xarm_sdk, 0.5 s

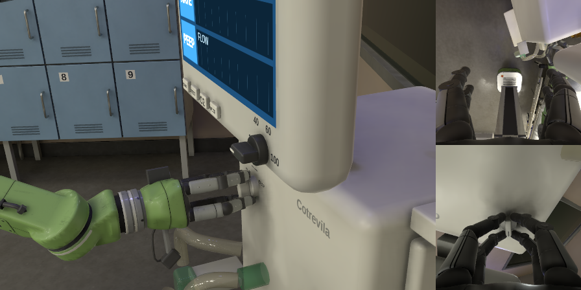R 699 -185 991, 93 37 0, -34 86 -39, 5, tips 19 -10 147, 18 11 147, -18 10 146, -18 -10 146. L 637 34 1245, 0 0 -100, 0 -100 0, 126, tips 18 74 147, 18 -74 147, -18 -74 147, -18 74 147. Camera 710 -836 1339, -6 92 -39, 100 4 -5
right.set_servo_cartesian([699.1, -185.1, 990.6, -90.2, 67.3, -68.4])
right.set_gripper_position(34)
right.move_thumb(18.8, -10.4, 146.6)
right.move_index(18.4, 10.6, 146.7)
right.move_middle(-18.4, 10.4, 146.5)
right.move_ring(-18.4, -9.9, 146.3)
left.set_servo_cartesian([637.1, 33.6, 1244.5, -180.0, 0.1, 0.0])
left.set_gripper_position(850)
left.move_thumb(18.4, 74.0, 146.6)
left.move_index(18.4, -74.1, 146.5)
left.move_middle(-18.4, -74.1, 146.5)
left.move_ring(-18.4, 74.1, 146.5)

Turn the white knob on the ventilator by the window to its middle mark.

right.set_servo_cartesian([698.4, -185.2, 990.7, -268.6, 89.5, -246.8])
right.set_gripper_position(0)
right.move_thumb(18.0, 0.0, 142.2)
right.move_index(18.4, -4.4, 139.6)
right.move_middle(-18.4, -3.2, 140.4)
right.move_ring(-18.4, 3.3, 140.3)
left.set_servo_cartesian([637.1, 33.7, 1244.5, -180.0, 0.0, 0.0])
